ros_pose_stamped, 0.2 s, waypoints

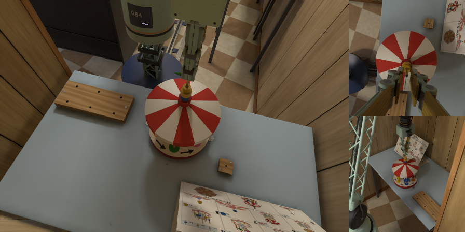R 655 338 366, 0 0 -100, 100 -2 0, 17. Camera 994 367 733, -48 -8 -88, -25 97 5
pose: {position: {x: 0.6550, y: 0.3383, z: 0.3662}, orientation: {x: 0.714, y: 0.700, z: 0.001, w: 0.000}}
gripper: {position: 0.0170}

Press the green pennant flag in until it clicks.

pose: {position: {x: 0.6547, y: 0.3377, z: 0.3533}, orientation: {x: 0.714, y: 0.700, z: 0.002, w: -0.001}}
